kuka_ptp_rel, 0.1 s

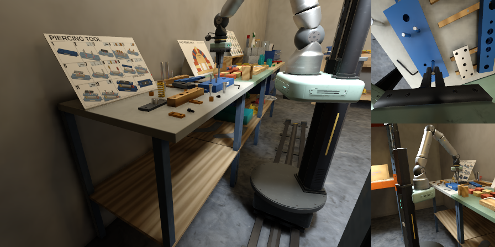R joints -2 18 -14 123 6 39 -66, 440 -76 928, 0 0 -100, 76 -64 0, 9. Torso joints 506. Base. Camera 421 1015 1020, 18 -91 -38, -98 -19 -3

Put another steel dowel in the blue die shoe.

PTP_REL {A1 0.19, A2 0.49, A3 0.13, A4 0.14, A5 0.20, A6 -0.62, A7 -0.24}
GRIP(6.2)
